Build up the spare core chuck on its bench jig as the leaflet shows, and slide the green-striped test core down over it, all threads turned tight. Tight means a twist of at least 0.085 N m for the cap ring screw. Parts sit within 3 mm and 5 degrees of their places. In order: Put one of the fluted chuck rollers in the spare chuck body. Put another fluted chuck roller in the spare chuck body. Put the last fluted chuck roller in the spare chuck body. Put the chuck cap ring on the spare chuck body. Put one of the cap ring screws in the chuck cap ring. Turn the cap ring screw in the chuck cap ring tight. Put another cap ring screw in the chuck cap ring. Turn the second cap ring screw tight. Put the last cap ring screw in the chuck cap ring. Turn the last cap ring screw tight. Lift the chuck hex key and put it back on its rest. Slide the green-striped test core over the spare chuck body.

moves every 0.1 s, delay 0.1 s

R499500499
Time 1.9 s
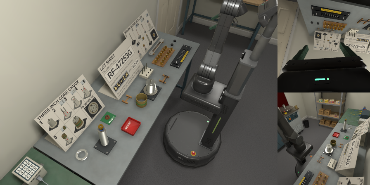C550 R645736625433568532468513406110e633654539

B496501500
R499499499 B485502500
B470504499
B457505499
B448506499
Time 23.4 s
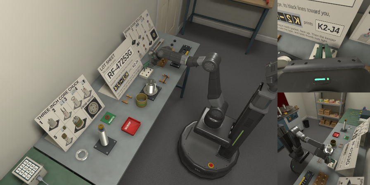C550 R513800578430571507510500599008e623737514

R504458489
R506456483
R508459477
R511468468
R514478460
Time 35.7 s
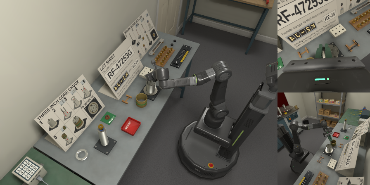C550 R517776523464570561586500551008e630733489

hold
R501499501
hold
R501499501
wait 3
R501500500
R501502500
R501504500
R501504500
R501504501
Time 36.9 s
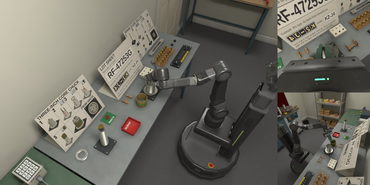C550 R517778523464570561586500551008e630733489

R501504501
hold
hold
hold
R501508500
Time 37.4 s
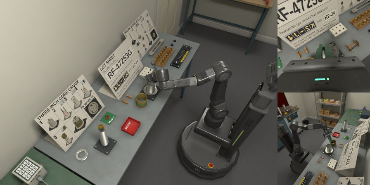C550 R517779523464570561586500551008e630733489

R501518500
R501524501
R501525501
R501522500
R501516500
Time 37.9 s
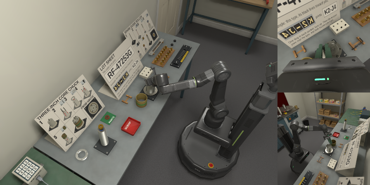C550 R517791523464570561586500551008e628733489

hold
R502501500
hold
hold
R501500500500500500510
R501500500500500500509
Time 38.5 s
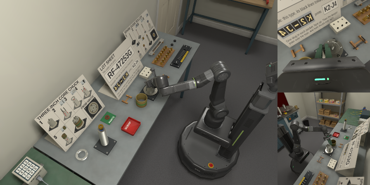C550 R517793523463570561586500551008e628733489

hold
hold
R501499501
hold
hold
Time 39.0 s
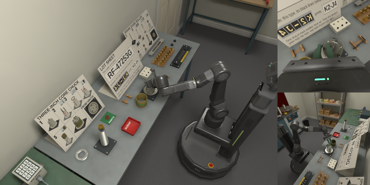C550 R517793523463570561586500551017e628733489

hold
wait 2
R501490500499498500500
R501482498499495499500
R506479491498489497500
R510481484497481496500
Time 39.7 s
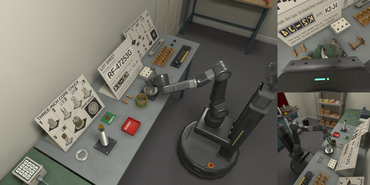C550 R517789522461571558583499556017e632732489

R511487482496476496500
R509494483496473496500
R509497483497472497500
R510496481498471499500
R512496479499471500500
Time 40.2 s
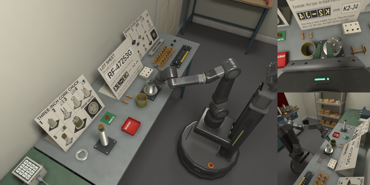C550 R522784512444577530546499589017e648729492

R513496478499472501500
R513496479499474503500
R512496481500477503500
R510496485500483503500
R506498490500489502500
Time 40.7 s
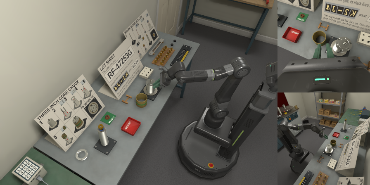C550 R529782501434575500500500600017e660729493

R503499495500494501500
R501500499
hold
hold
hold
hold
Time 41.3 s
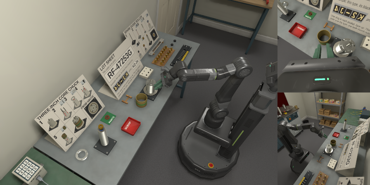C550 R530781499433574494492500600017e661729493

R500500500
R500501500
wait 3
B500502500
B500507500
B501515500
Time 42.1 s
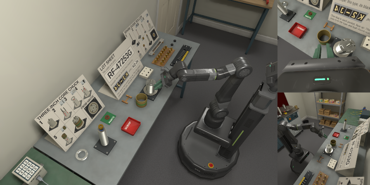C550 R530782498433574494492500600017e660729492

B501524500
R499500499 B501532500
B502539500
B502545500
B502550499
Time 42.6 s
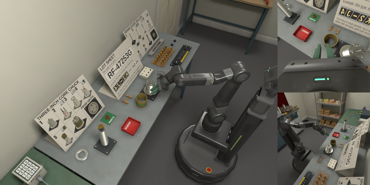C550 R520781485433574494492500600017e650729477

B502556499
B503561500
B503564500
B502566500
B502568500
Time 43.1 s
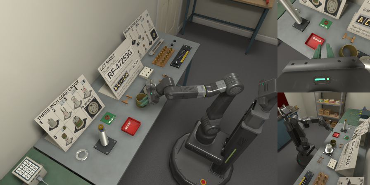C550 R501782458433574495492500600017e630729449

B503569499
B503569499
B503568500
B503565500
B502562500
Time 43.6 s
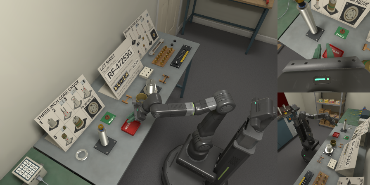C550 R480782426433574495492500600017e609729418

B502559500
B502554499
B502548499
B502542500
B502535500
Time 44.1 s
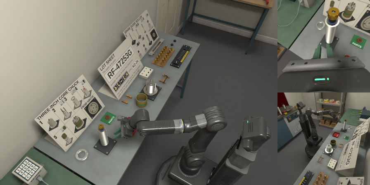C550 R463782401433574495492500600017e593729394

B501527500
B500520500
B500512500
hold
hold
